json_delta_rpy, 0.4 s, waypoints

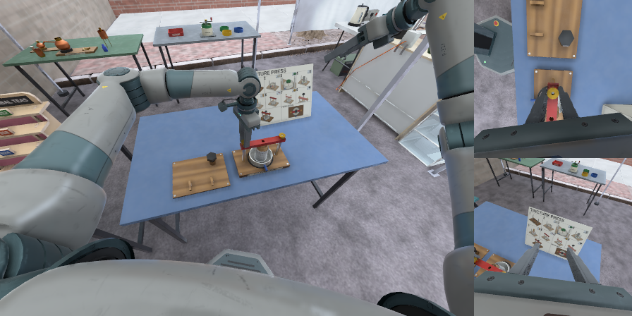R 841 -249 425, 55 45 -71, 63 -78 0, 71. L 600 52 161, 0 0 -100, 82 57 0, 28. Base. Camera 131 10 662, 60 10 -80, 16 -99 0

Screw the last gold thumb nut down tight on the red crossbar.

{"right": {"position": {"x": 0.2, "y": 0.1, "z": -0.1}}, "left": {"position": {"x": 0.0, "y": 0.1, "z": 0.2}, "rotation": {"roll": 0.0, "pitch": 0.0, "yaw": -0.5}, "grip": 0.31}, "base": {"forward": 0.3, "left": -0.2, "turn_left": 0.0}}
